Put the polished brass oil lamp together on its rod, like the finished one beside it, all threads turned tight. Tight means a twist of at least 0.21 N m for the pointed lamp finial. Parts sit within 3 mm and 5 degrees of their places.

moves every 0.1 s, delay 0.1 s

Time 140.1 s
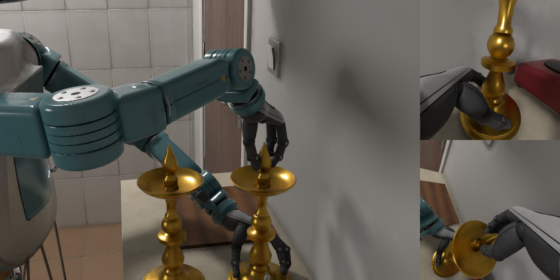C520 R520594469500600500581500559021t512529623i524564625m506566625e454552399 L521655469507566425400509498084t519502625i521404626m506402625e444602551

hold
hold
R501500500500520500500e501499503
R501500500500540500500
R501500500500551500500t507525491
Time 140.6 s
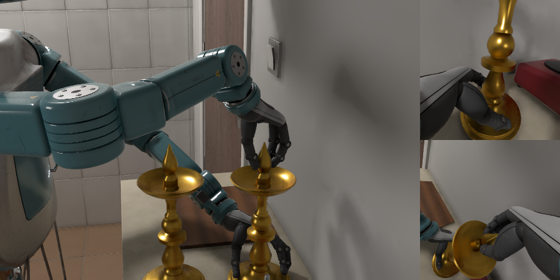C520 R520594469500600500596500527021t512529623i524564625m506566625e455551400 L521655469507566426400509498084t519502625i521404626m506402625e444602551

R501500500500552500500
R501500500500537499500
R501500499500517499500t510525491
R500500498500505500500
hold
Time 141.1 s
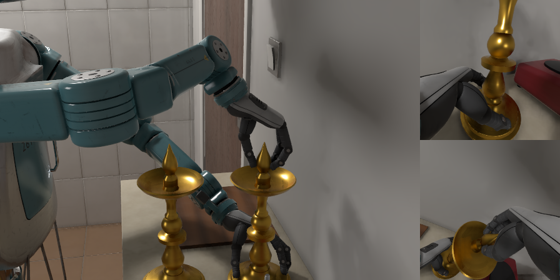C520 R520594469501600500599499485021t510529623i524563625m506566625e458549409 L521655469507566425400509498084t519502625i521404626m506402625e444602551

Rt513525491
R500500499500506501500
R501500499500521501500
R501500499500528501500
R500500500500519500500t513525491
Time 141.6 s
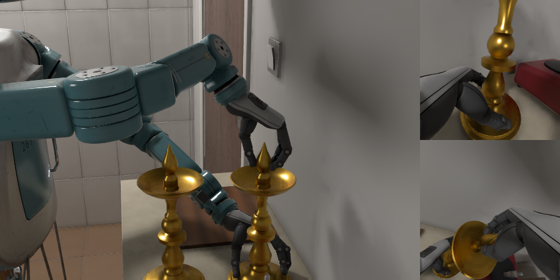C520 R520594469500600500593500464021t510529623i524563625m506566625e460548415 L521655469507566425400509499084t519502625i521404626m506402625e444602551

R500500499
Rt515526491m499484494
hold
Rt512522493i498491497m500486495 Lt496499500
Rt506509498i499496499m500494498 Lt496501500i500499500m498501501
R500499499t500499500i500501500m501500500 L500504501t496506500i500494500m498496501
Rt500499500m500501500 L500503501t496509499i500491499m498493501
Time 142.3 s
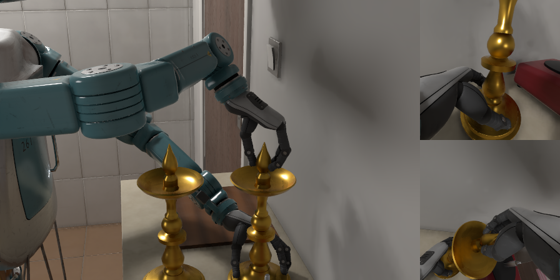C520 R520594469501600500591499459022t510528623i525564625m506567626e460548416 L521655469507566426400509498084t519502625i521403626m506402625e444602551

R500499500t500499500i499502500m500502500 Lt496509498i500492498m498492500
R500498501t501499500i499502500m499502500 L499500501t496507498
Rt501496500i500504500m500504500 L499499501t496506498m499497499
Rt503489500i500511500m500509500 L500494503
R500499500t504485500i500515500m500514499 L500488506t499501499m500501500
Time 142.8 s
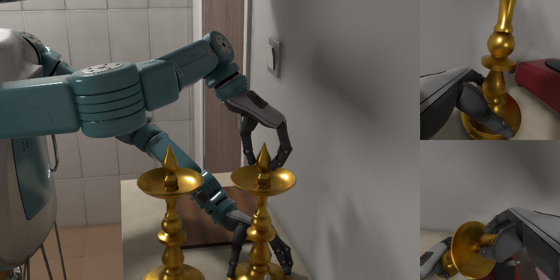C520 R521593469500600500591499458031t510524624i524569625m506571626e460548416 L520655469507567426400508498096t515514622i521396625m504393625e444602552

R500490500t504483500i500517500m500517499 L499483511t501498500
R500480500t502483501i500517500m500518500 L498483516t501497501
R499471501i500512500m500512500 L498482523
R499467500500499500500t501493500 L497481529
R492471501499494500500 L496479533
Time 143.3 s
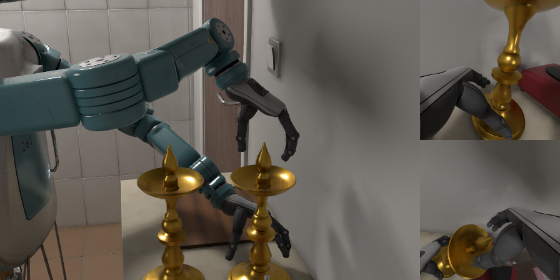C520 R520582469500600500591500458078t515500625i524593625m506594625e459543417 L520645479507567426400508498096t515512623i521396625m504394625e444599566

R484477503499489500500e493484488 L496477535
R478485503500485500500 L497475536
R476490504500483500500 L497473537
R475493504500482501500 L497478533
R476493504500482501500 L497483526
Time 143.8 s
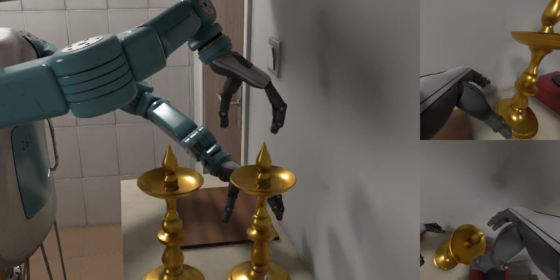C520 R510574471501600499599499484080t515500624i524594625m506595625e456539409 L518633498507567426400509498096t515512623i521396625m504394625e442589585

R476493504500483501500 L498489514
R476493504500483500500
R477494503500483500500 L500500500
R479494503500485501500
R486496502500490501500
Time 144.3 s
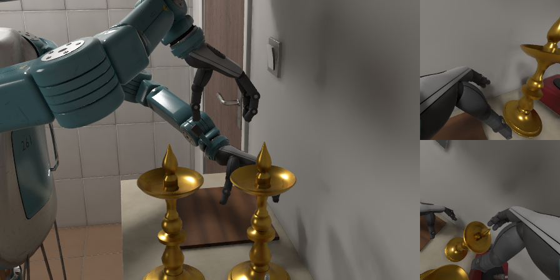C520 R498571473501600499599499512080t515500624i524594625m506595625e453539401 L517630501507567426400508498096t515512623i521396625m504394625e441586589

R494498501
hold
hold
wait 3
R499500501
hold
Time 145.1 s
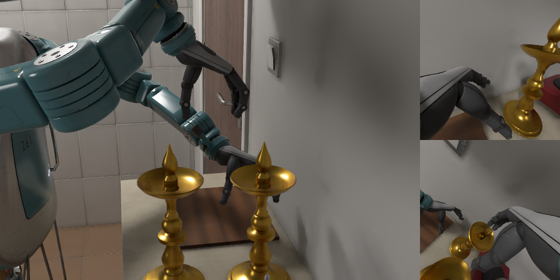C520 R496570473500600499598500518080t515500624i524594625m506595625e452539400 L517630501507567426400508498096t515512623i521396625m504394625e441586589

hold
hold
hold
hold
hold
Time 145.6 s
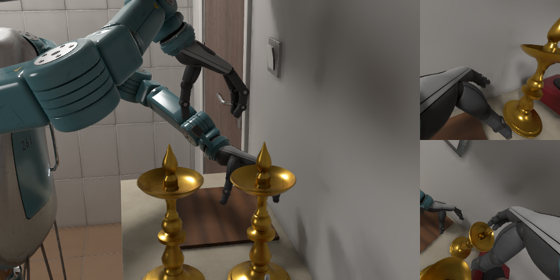C520 R495570473500600499598500518080t515500624i524594625m506595625e452539400 L517630501507567426400508498096t515512623i521396625m504394625e441586589

hold
hold
hold
hold
hold
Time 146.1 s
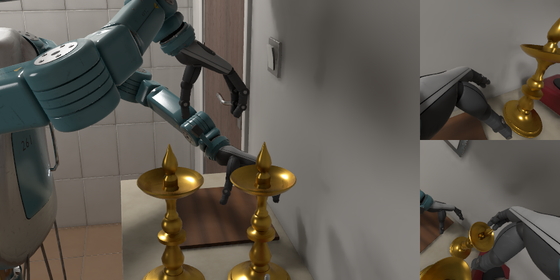C520 R495570473500600499598500518080t515500624i524594625m506595625e452539400 L517630501507567426400508498096t515512623i521396625m504394625e441586589

done
